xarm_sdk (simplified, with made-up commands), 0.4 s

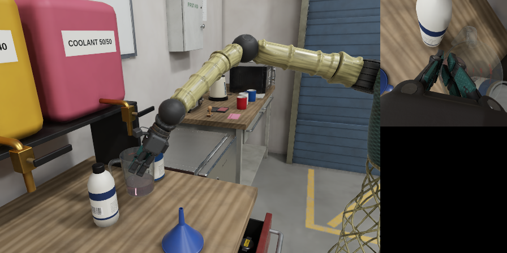R 1034 -199 1077, 55 -9 -83, -6 -100 8, 11. Camera 1057 621 1496, -24 -91 -33, -96 26 -3
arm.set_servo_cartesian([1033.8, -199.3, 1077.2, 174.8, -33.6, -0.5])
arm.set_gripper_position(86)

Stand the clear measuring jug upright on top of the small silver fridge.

arm.set_servo_cartesian([983.6, -208.8, 1080.0, 174.3, -33.4, -1.1])
arm.set_gripper_position(0)
